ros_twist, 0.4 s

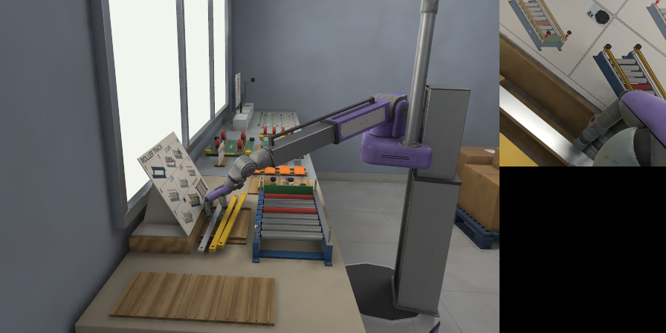R 652 619 28, -2 10 -99, 95 30 1, 14, tips 16 34 121, 21 64 123, 4 63 122, -13 62 120, -28 62 108. Base. Camera 132 1820 633, 29 -91 -29, -95 -31 1

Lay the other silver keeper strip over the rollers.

twist: {linear: {x: -0.011, y: -0.004, z: 0.056}, angular: {x: 0.00, y: 0.00, z: 0.00}}
gripper: {position: 0.000}
thumb: {thumb_x: 0.000, thumb_y: 0.000, thumb_z: 0.000}
index: {index_x: 0.000, index_y: 0.000, index_z: 0.000}
middle: {middle_x: 0.000, middle_y: 0.000, middle_z: 0.000}
ring: {ring_x: 0.000, ring_y: 0.000, ring_z: 0.000}
little: {little_x: 0.000, little_y: 0.000, little_z: 0.000}
cmd_vel: {linear: {x: 0.000, y: 0.000}, angular: {z: 0.000}}
